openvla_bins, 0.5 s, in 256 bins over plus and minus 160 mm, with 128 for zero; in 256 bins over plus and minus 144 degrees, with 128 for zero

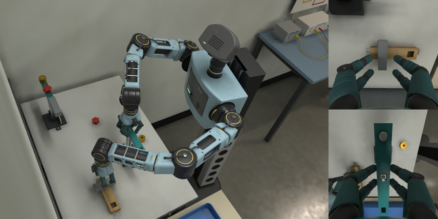R -153 91 1359, -12 64 76, 85 -32 41, 24, tips 19 -20 131, 19 21 131, -19 21 132, -19 -20 131. L -257 291 1313, -12 64 76, 50 70 -51, 43, tips 19 30 131, 19 -30 131, -19 -30 131, -19 30 131. Base. Camera 2125, 12 -64 -76

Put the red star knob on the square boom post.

123 89 100 128 128 128 100 128 120 128 128 137 128 128 136 127 128 119 128 128 128 128 128 128 128 98 128 128 128 128 128 128 128 128 128 128 128 128 128 128 128
